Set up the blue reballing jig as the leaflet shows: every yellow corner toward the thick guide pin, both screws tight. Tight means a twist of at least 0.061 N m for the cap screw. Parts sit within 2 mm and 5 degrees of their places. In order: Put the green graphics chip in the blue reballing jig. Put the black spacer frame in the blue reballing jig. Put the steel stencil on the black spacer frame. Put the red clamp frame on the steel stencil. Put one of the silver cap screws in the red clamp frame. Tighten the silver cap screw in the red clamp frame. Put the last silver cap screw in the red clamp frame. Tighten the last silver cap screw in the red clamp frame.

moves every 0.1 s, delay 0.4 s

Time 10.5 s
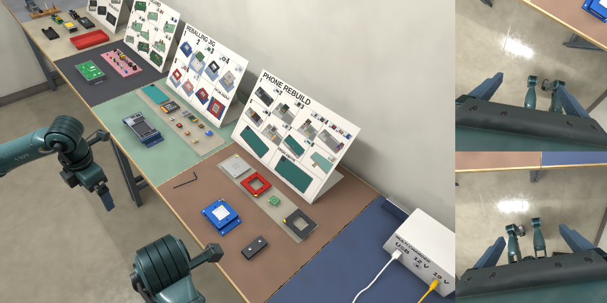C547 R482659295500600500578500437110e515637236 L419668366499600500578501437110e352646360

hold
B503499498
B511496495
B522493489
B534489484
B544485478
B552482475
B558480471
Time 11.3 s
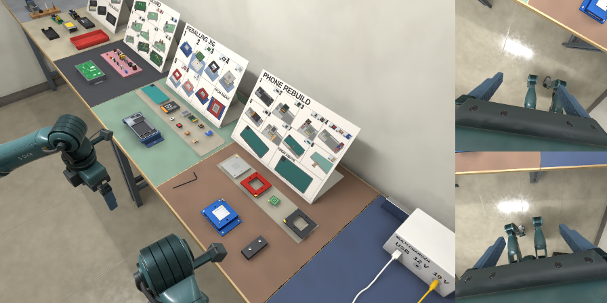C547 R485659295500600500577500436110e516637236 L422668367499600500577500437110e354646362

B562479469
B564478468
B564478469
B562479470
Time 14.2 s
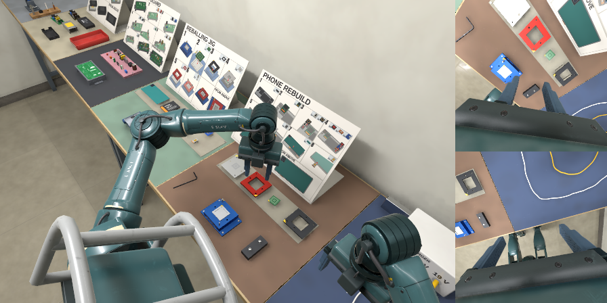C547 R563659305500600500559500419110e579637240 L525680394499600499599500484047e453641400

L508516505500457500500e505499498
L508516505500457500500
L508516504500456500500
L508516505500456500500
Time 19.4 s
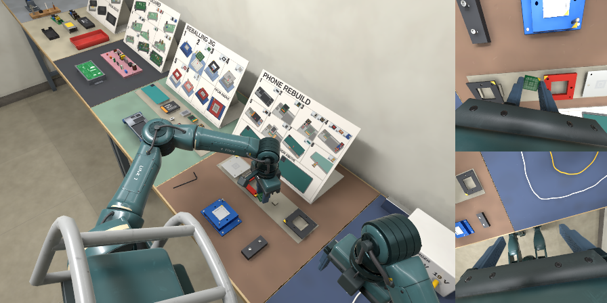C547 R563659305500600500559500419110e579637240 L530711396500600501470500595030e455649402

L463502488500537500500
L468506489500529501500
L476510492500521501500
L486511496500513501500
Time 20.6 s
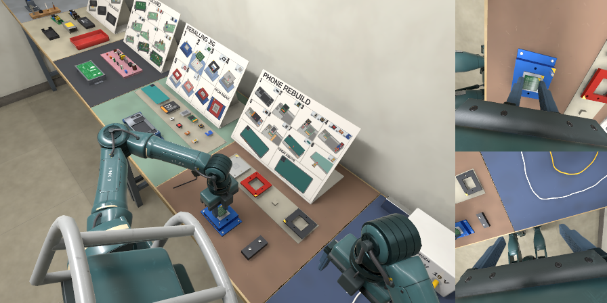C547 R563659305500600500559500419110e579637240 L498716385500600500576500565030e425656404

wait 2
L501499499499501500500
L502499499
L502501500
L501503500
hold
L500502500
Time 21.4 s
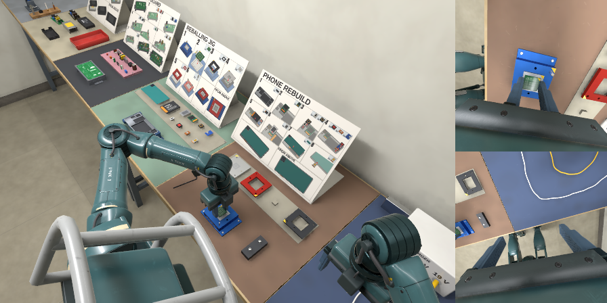C547 R563659305500600500559500419110e579637240 L498716385500600499576500565030e426656404

hold
hold
hold
hold
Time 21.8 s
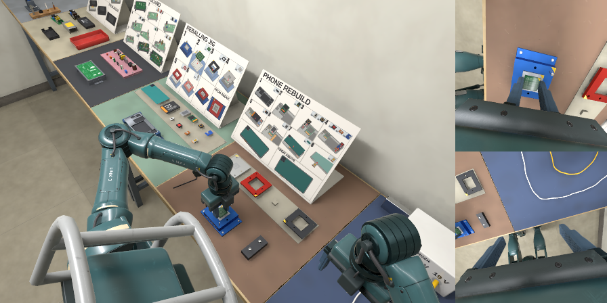C547 R563659305500600500559500419110e579637240 L498716385500600499576500565030e426656404

hold
hold
hold
L501500501
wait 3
L499500499
Le500495499
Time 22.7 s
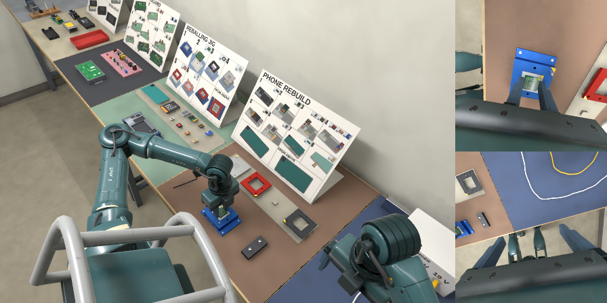C547 R563659305500600500559500419110e579637240 L499717385500600499576500565030e426657404

hold
L500500500
hold
hold
L500500500500500500514
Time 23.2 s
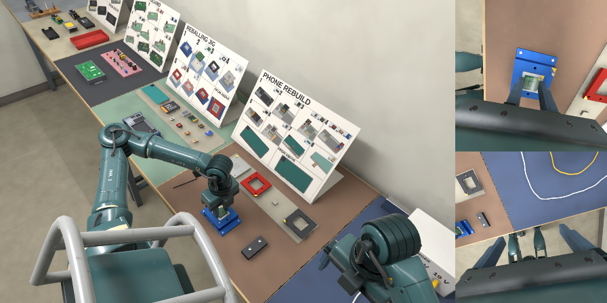C547 R563659305500600500559500419110e579637240 L498717385500600499576500565030e426656404

L500500500500500500506
hold
hold
hold
hold
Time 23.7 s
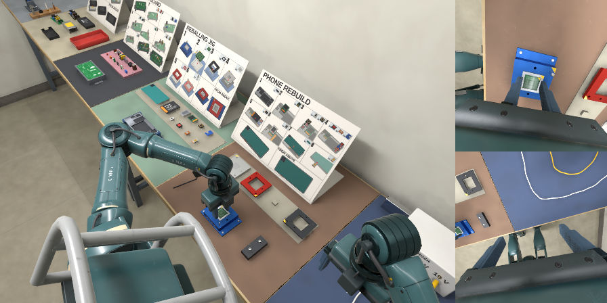C547 R563659305500600500559500419110e579637240 L498717385500600499576500565040e426655404

L501493500
L504486499500500500540
L518484498500500501540
L532488497500500502540
L543494496500499502540
L548498495500499502539
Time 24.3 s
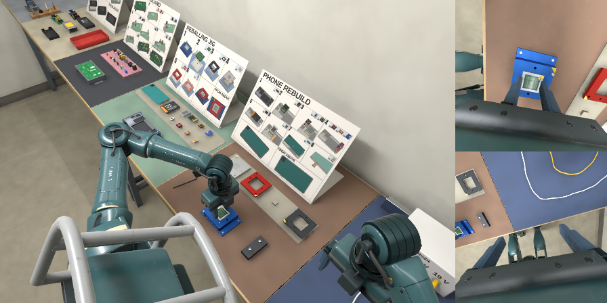C547 R563659305500600500559500419110e579637240 L499716385500600499576500565036e426655404

L551500494500499503500
L552500494500499503500
L552500495500499503500
L551500495500499502500
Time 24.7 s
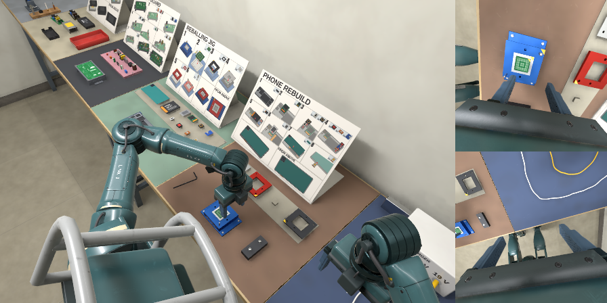C547 R563659305500600500559500419110e579637240 L510711384498600499576502565066e439651404

L550500495500499502500
L549500496500500502500
L544501496500500502500
L539501497
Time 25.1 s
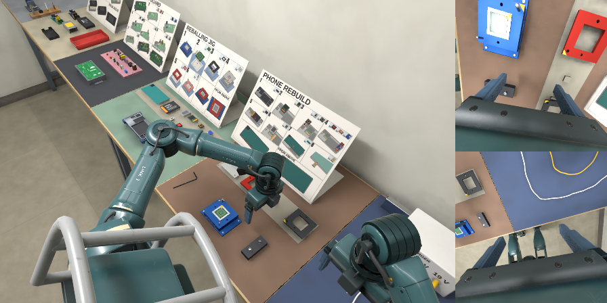C547 R563659305500600500559500419110e579637240 L532711382493600499575506566096e463650400

L531503498500499501500
L524505499
L515507499
L507506500
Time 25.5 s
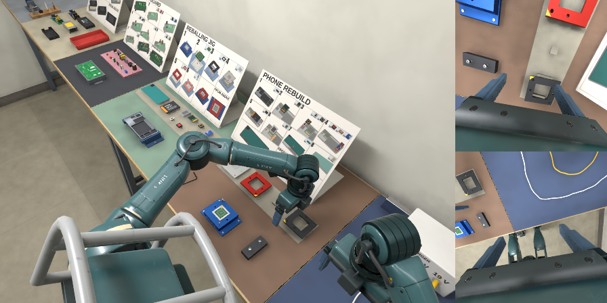C547 R563659305500600500559500419110e579637240 L552711381489599498574509567096e484651390

L503504501
hold
L501501500
hold
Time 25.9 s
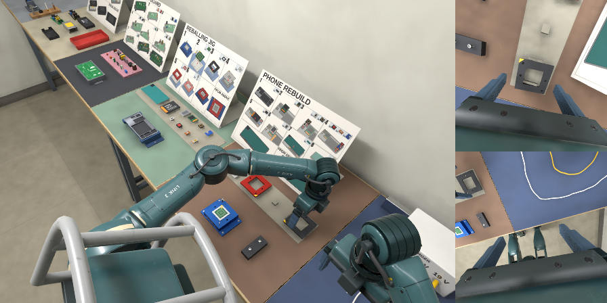C547 R563659305500600500559500419110e579637240 L562713380488599498573510567096e494654381

hold
hold
hold
L499505500500500500492
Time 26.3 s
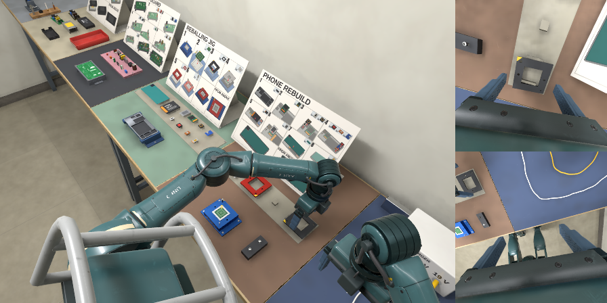C547 R563659305500600500559500419110e579637240 L563714380488599498573510567096e495655381

L499511500
L499516501
L499515500
L499512500
L499508500
L499504500
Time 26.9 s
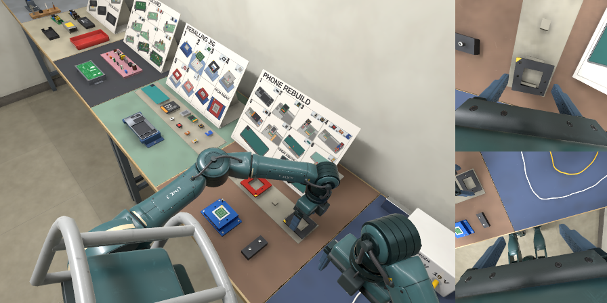C547 R563659305500600500559500419110e579637240 L563717380488599498573510567088e495656381

hold
L500501500
L500501500500500500483
hold
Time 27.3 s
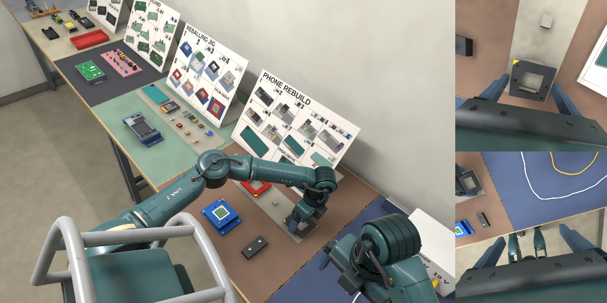C547 R563659305500600500559500419110e579637240 L562721380488599498573510567088e495659382

hold
hold
hold
hold
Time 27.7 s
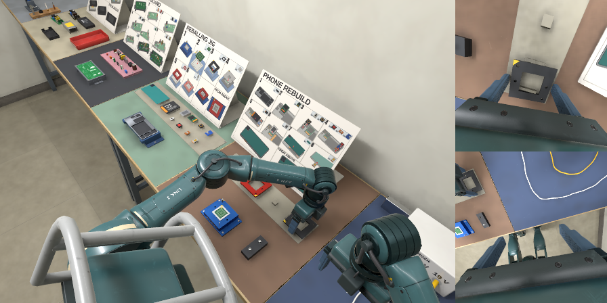C547 R563659305500600500559500419110e579637240 L562722380488599498573510567081e494659382

L501491500500501500490
L499482500500503500500e500487499
L491473501500510499500
L479472503500518499500
L464479505500526498500
L453490506500533498500
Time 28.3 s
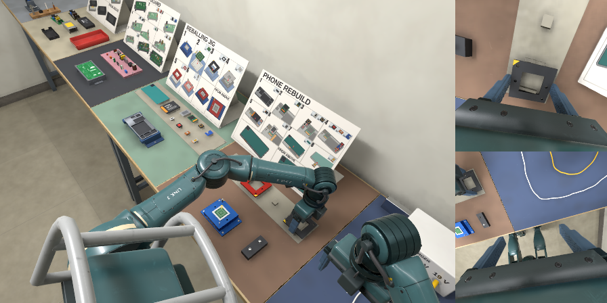C547 R563659305500600500559500419110e579637240 L562721380488599498574510567079e494658382

L447497506499538498500
L447500505499541498500
L447500505498543498500
L447500505498543499500
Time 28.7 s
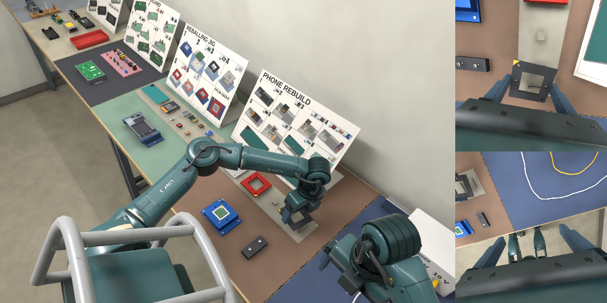C547 R563659305500600500559500419110e579637240 L557711381490599501585509552079e486651388

L447500505498541499500e443504514
L448501505498539499500
L453501504498533500500
L458501504498526501500
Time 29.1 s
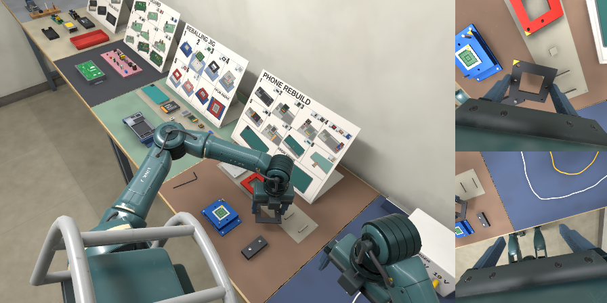C547 R563659305500600500559500419110e579637240 L535710382495600504600505499079e463650400

L466502503498519501500
L474504503499513500500
L483506502500508501500
L491506501500505501500
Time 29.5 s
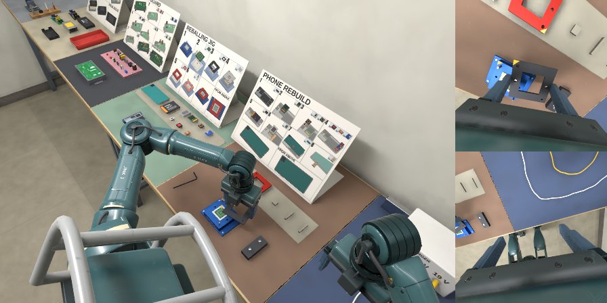C547 R563659305500600500559500419110e579637240 L511710384500600502580501441079e440653404

L496505500
hold
hold
hold
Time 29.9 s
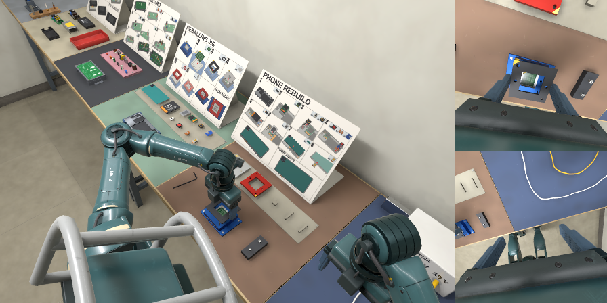C547 R563659305500600500559500419110e579637240 L500711385500600500567500425079e428656404

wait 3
L500501500
L500502500
L499503500
L499503501
L500503501
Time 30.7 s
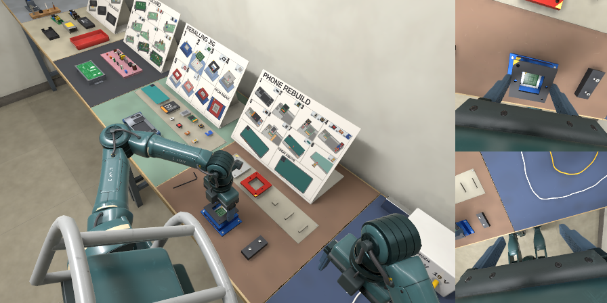C547 R563659305500600500559500419110e579637240 L499712385499600500564501424079e427657404

L500503500
L500503500
L500504500
L500505500
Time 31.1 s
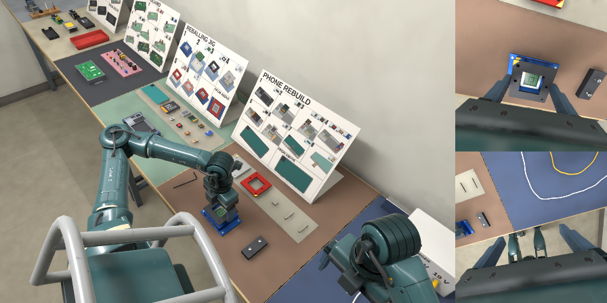C547 R563659305500600500559500419110e579637240 L498713385499600500564501424079e427657404

L500506500
L500505500
L500505500
L500504500
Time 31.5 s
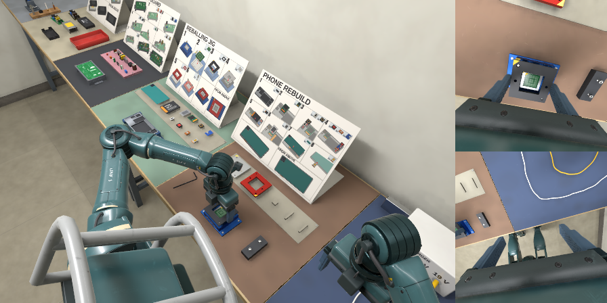C547 R563659305500600500559500419110e579637240 L498715385499600500564501424079e427658404

L500503500
L500502500
hold
hold
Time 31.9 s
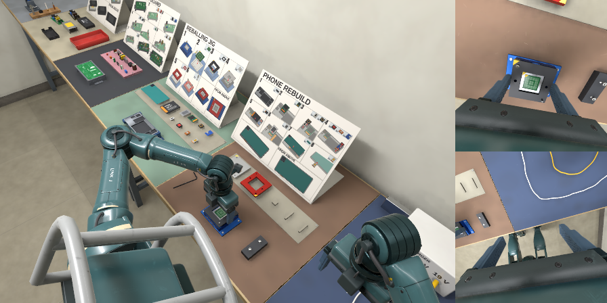C547 R563659305500600500559500419110e579637240 L498717385499600500564501424079e427658404

L500500500499500500514
L500500500500500500506
L500500500500500500500
hold
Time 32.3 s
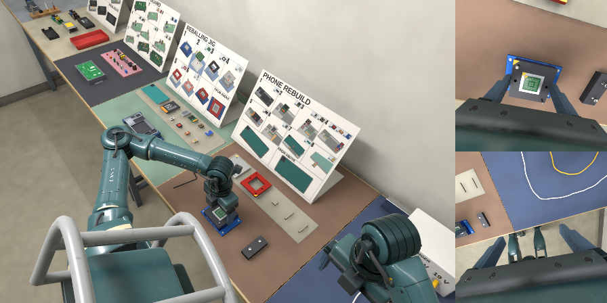C547 R563659305500600500559500419110e579637240 L498718385499600500564501424079e427659404

hold
hold
L500492501500498500500
L501484505500495500511
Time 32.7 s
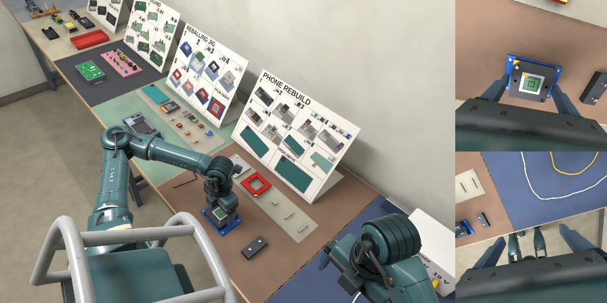C547 R563659305500600500559500419110e579637240 L498718385499600500564500424085e427659404

L505482519500485500500e500492499
L508485533500475500500e503492499
L511491543500466500500
L512497547500460500500
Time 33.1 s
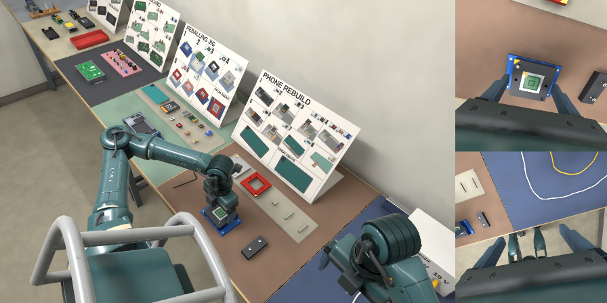C547 R563659305500600500559500419110e579637240 L498716385499600500566500425086e427658404

L512500547500457499500
L512500546500456499500
L512500546500456500500
L512500546501457500500e519496501
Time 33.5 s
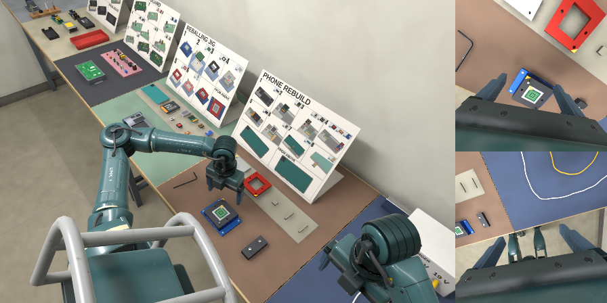C547 R563659305500600500559500419110e579637240 L502711400499600499590500456096e427656404

L511500544501461500500e519494500
L510500540501467499500e519496500
L509503534501476499500e518501500
L508505527500483500500
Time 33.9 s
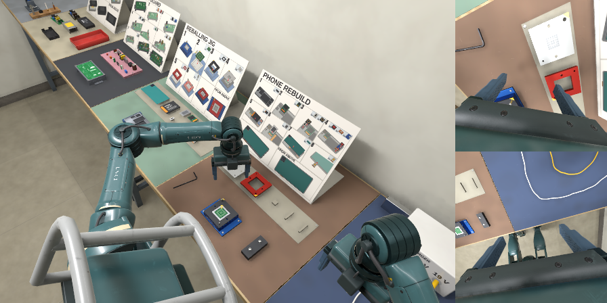C547 R563659305500600500559500419110e579637240 L506711417500600499599500510096e433656405

L505506517500490500500
L503505508501495500500
L501504503501498500500
L501503501500499500500
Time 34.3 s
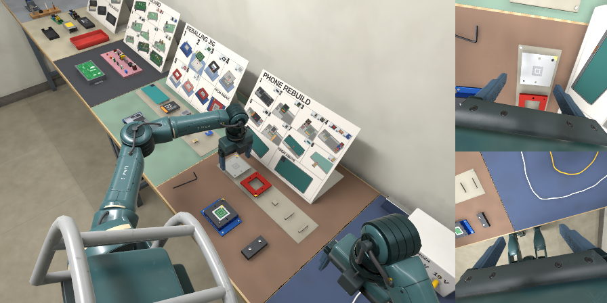C547 R563659305500600500559500419110e579637240 L510712435500600500582500558096e441655405

L500501501
hold
hold
hold
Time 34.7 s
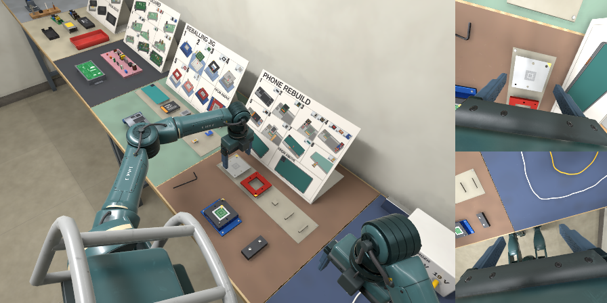C547 R563659305500600500559500419110e579637240 L511713438500600500577500564096e445656405

hold
L499506499500500500492
L498512499
L498516499
L499515500
L500513500
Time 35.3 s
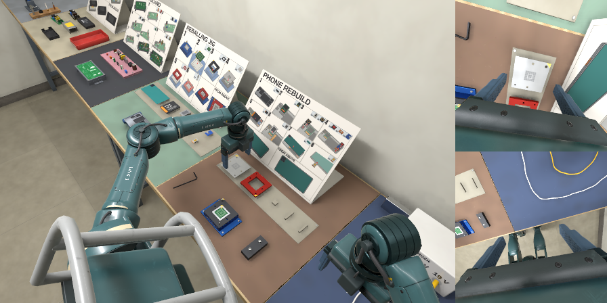C547 R563659305500600500559500419110e579637240 L511713439500600500577500564096e445656405

L500509500
L500504500
L500502500
hold
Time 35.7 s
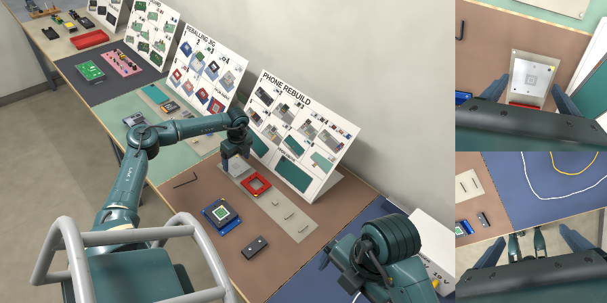C547 R563659305500600500559500419110e579637240 L510719438500600500577500564088e444658405

L500500500500499500485
hold
L500500500500500500500
hold
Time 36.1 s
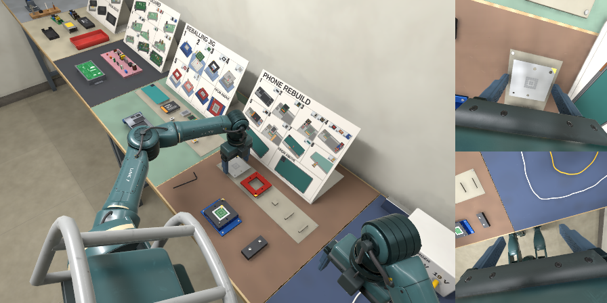C547 R563659305500600500559500419110e579637240 L510721438500600500577500564088e444659405

hold
hold
L500500500500500500522
hold
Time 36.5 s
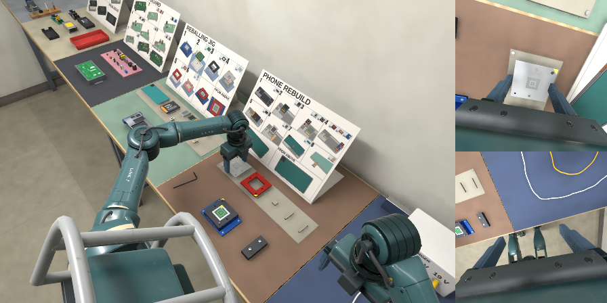C547 R563659305500600500559500419110e579637240 L510722438500600500576500565073e444659405

hold
hold
hold
hold
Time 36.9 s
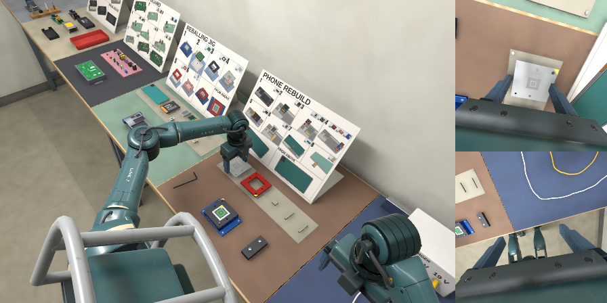C547 R563659305500600500559500419110e579637240 L511722438500600500577500564081e444659405

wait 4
L500499500
L500497500
L501497501500502500500
L503498503500504500500
L504500504500505501500
L504502504500505501500
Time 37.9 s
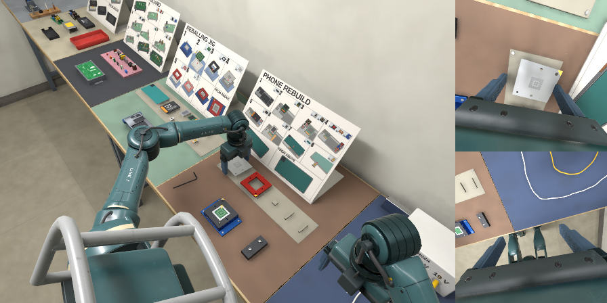C547 R563659305500600500559500419110e579637240 L510721438500600500576500564095e444659405

L503503502
L501503501500501500493
L500503501
hold
